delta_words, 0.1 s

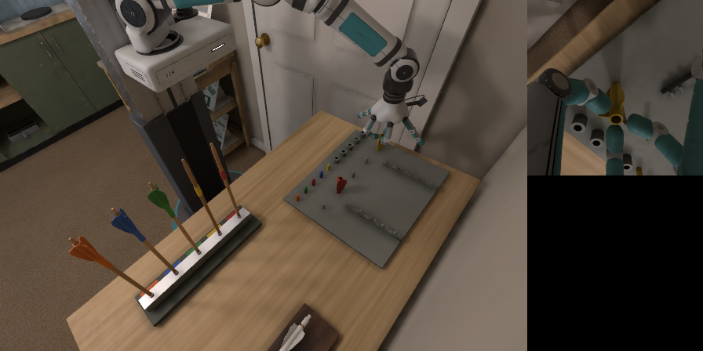R 327 647 679, 0 100 -1, -72 -1 -69, 24, tips 0 -20 133, 111 -36 131, 11 16 133, -12 16 133, -113 -37 129. Base. Camera 718, -9 76 64, 99 11 0

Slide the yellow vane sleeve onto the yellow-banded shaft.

R down 3 close 8t500506500i502499498m497495500r504496500l501500500 B500500500
